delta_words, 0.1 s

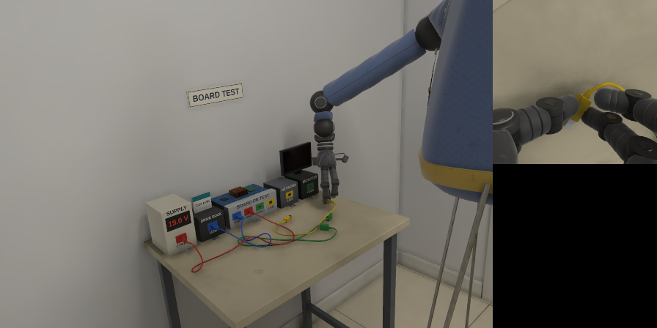R 255 544 1278, -4 94 -34, 0 -34 -94, 7, tips 0 -7 172, 15 27 160, -15 18 180. Base. Camera 585, -3 29 96, 100 10 0

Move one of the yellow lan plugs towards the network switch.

R left 10 down 7 away 10 tipaway 1 ccw 3 close 7t500504499i500500500m500488496 B500500500
